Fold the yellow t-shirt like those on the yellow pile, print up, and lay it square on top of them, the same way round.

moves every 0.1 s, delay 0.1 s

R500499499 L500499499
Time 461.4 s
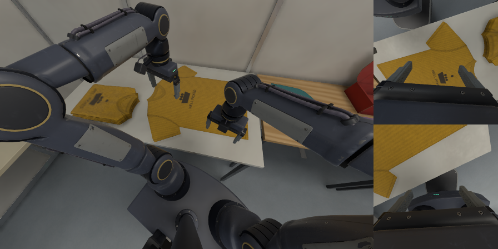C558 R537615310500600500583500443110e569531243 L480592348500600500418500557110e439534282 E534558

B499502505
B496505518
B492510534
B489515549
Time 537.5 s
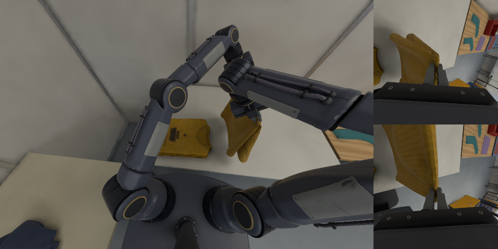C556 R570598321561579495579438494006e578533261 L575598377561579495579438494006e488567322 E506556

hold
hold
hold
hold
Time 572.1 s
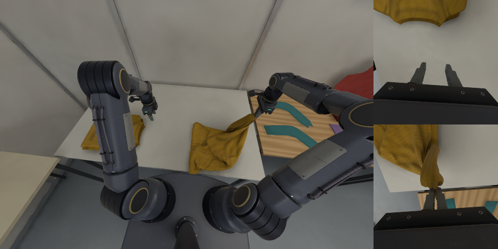C556 R602642359500600500512500599005e603556286 L450663376499600500512500599045e451551318 E506556

L545502503
L548503503
L548505503e530508505
L548506503e531510505
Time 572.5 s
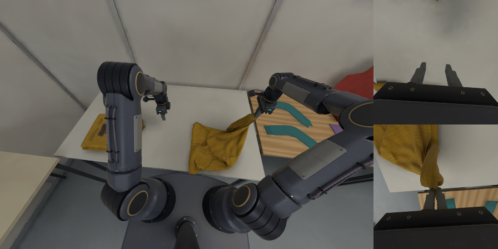C556 R601642359500600500512500599005e603556286 L469664377499600500512500599045e460552319 E506556

L547507502e529511504
L547507501e528513504
L546508501
L546511500
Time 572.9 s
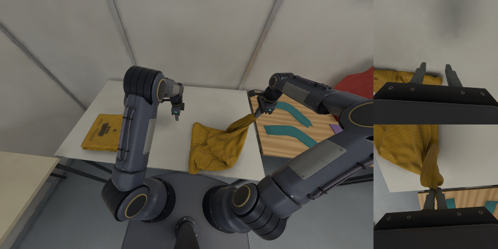C556 R601642359500600500512500599005e603556286 L490667378499600500512500599045e473557320 E506556

L544515500
L542519500
L541522499
L535520499
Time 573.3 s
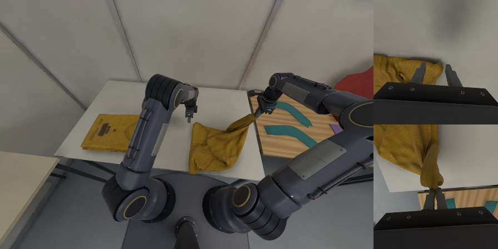C556 R601642359500600500512500599005e603556286 L510675378499600500512501599045e485565322 E506556

L527517499
L517511499
L509506499
hold
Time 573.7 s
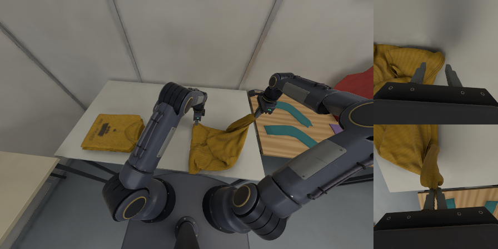C556 R601642359500600500512500599005e603556286 L520681378499600500512500599045e493573323 E506556

L500500499
hold
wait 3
L497499499
hold
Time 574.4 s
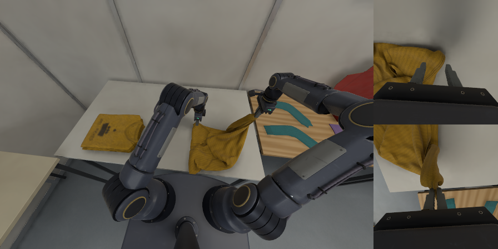C556 R601642359500600500512500599005e603556286 L521682378500600500512500599045e493574323 E506556

L497499500
hold
hold
L499502499e504503499
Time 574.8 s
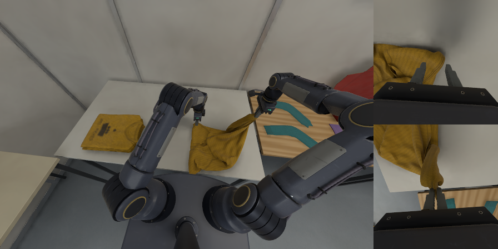C556 R601642359500600500512500599005e603556286 L520682378500600500512500599045e493574323 E506556

L500505499
L500510498
L500514498
L500516498
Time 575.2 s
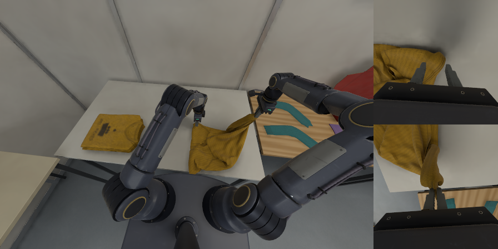C556 R601642359500600500512500599005e603556286 L520685378499600500512500599045e494575324 E506556

L500516499
L500516499
L500515499
L500511499
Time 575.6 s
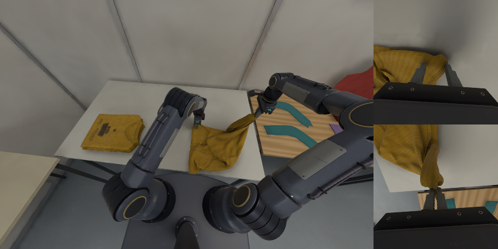C556 R601642359500600500512500599005e603556286 L521693377499600500512500599045e495580325 E506556

L500507499
hold
hold
hold
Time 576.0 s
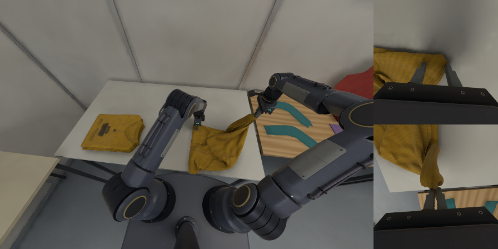C556 R601642359500600500512500599005e603556286 L521696377500600500512500599045e496583326 E506556

L499500499
L499501499
L499502499
L499502499
hold
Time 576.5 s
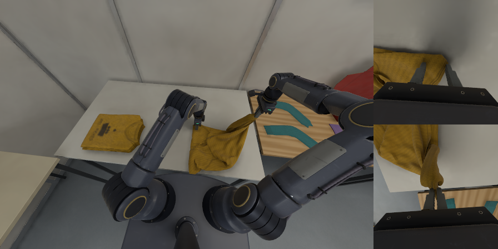C556 R601642359500600500512500599005e603556286 L521696377500600500512500599045e496583326 E506556

L499501499
L499502499
hold
L499501499
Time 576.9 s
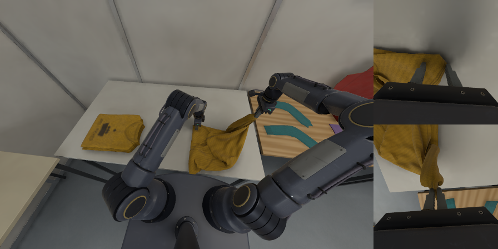C556 R601642359500600500512500599005e603556286 L521697377500600500512500599045e496584327 E506556

L499501499
L499502500
hold
L499501499
hold
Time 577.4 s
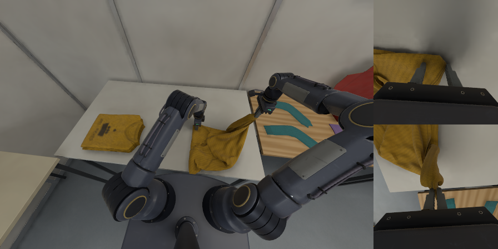C556 R601642359500600500512500599005e603556286 L521697378500600500512500599045e496584327 E506556

hold
hold
L499502499
hold
hold
L498502499
hold
L499502498
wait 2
L499502499500500500490
L499503499500500500490
L498503498501500500490
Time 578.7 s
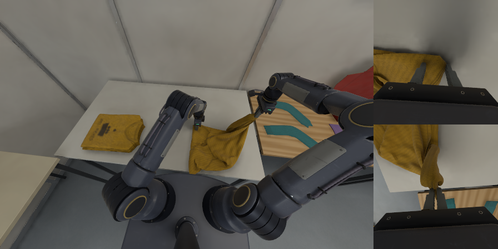C556 R601642359500600500512500599005e603556286 L521698378500600500512500599045e496584327 E506556

L498502498
L499502499501500500490
L499503500500500500490
L499502500500500500490
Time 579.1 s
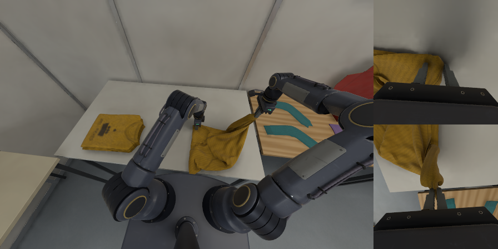C556 R601642360500600500512500599005e603556286 L521698377500600500512500599036e496584327 E506556

L499502500501500499490
L498503499501500500490
L498502499500500500490
L498502499500500500490
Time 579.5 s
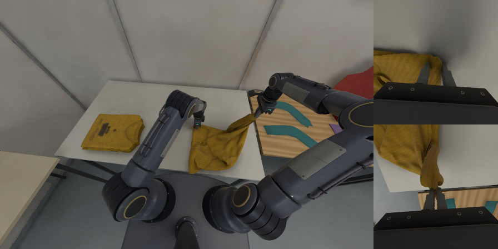C556 R601642360500600500512500599005e603556286 L521698378500600500512500599027e496584327 E506556

L498503500501500500490
L499502500501500500491
L499502499500500500493
L498503499500500500493
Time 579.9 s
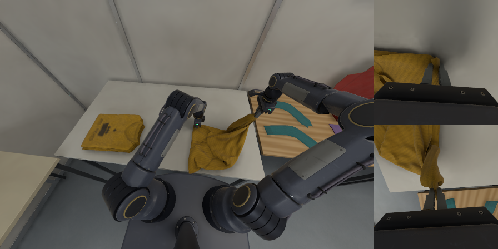C556 R601642360500600500512500599005e603556286 L521697378500600500512500599013e496584327 E506556

L498503499500500500494
hold
L499502500501500500494
L499502500501500500495
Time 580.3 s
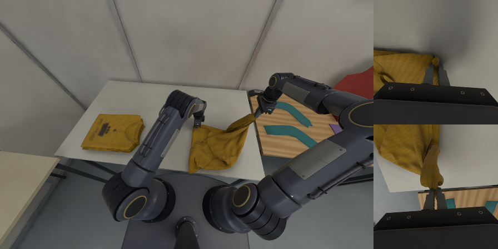C556 R601642360500600500512500599005e603556286 L521697378500600500512500599010e496584327 E506556

L499503499500500500495
L499503499500500500495
hold
L498502499
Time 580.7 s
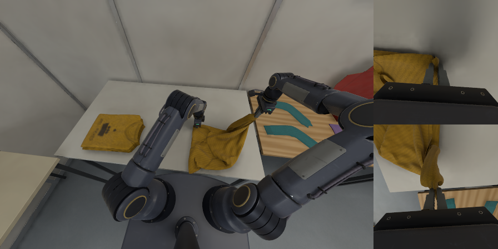C556 R601642360500600500512500599005e603556286 L521697378500600500512500599009e496584327 E506556

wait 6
R499499499501499500500 L499501499
L498499499
L498496499
L497493500
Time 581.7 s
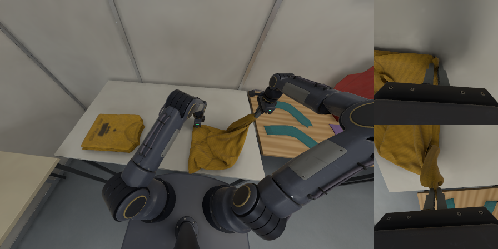C556 R601642359500600500512500599005e603556286 L521697377500600500512500599008e496584327 E506556

L496489499
R498498499 L496486499
R498498500 L496483499
R498498500 L494480499
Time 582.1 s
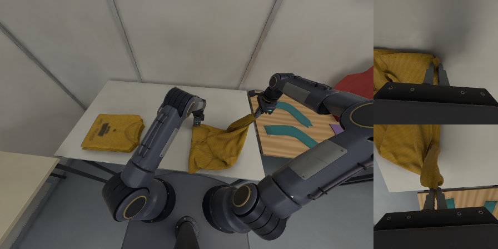C556 R601642359500600500512500599005e603556285 L520693377500600500512500599008e495580326 E506556

R498498500500500500500 L492478499
R497498500 L491475499
R496497501 L490473499
R496496502 L488472500
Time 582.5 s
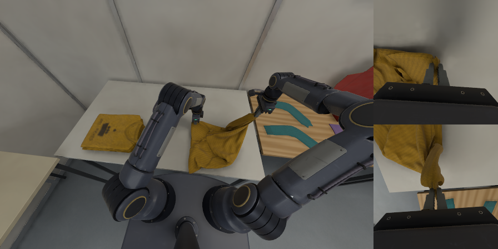C556 R601642360500600500512500599005e603556286 L517684377500600500512500599008e492573324 E506556

R496495502 L486470501501500499500
R495495502501500500500 L483469500
R495493502502500500500 L481468500501500500500
R495492502503500500500 L479469501502500500500e488480489
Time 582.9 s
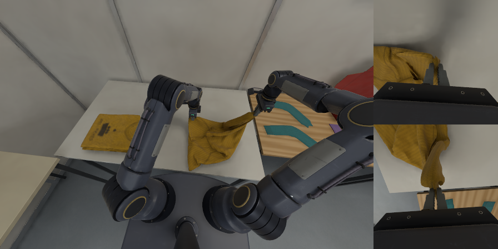C556 R599640361500600501512499599005e602556286 L512671378501600501512499599008e486564321 E506556

R495492502 L478469501503501500500
R495491502503500499500 L477469501503500500500
R494489503503500499500 L476470501503500500500
R494488503504500499500 L475469501503500500500
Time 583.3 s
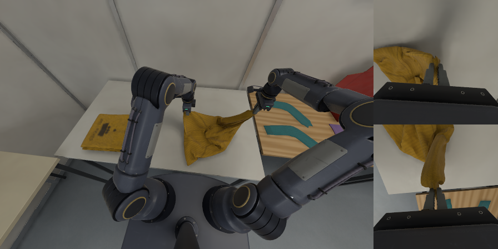C556 R598637363500600504512496599005e601554285 L503658379501600505512495599008e479554315 E506556

R494488503504499500500 L476470501503500500500
R495486502504499500500 L477469502504500500500
R495485502504500499500 L479470501504500499500
R494483503505500499500 L479468502504500499500
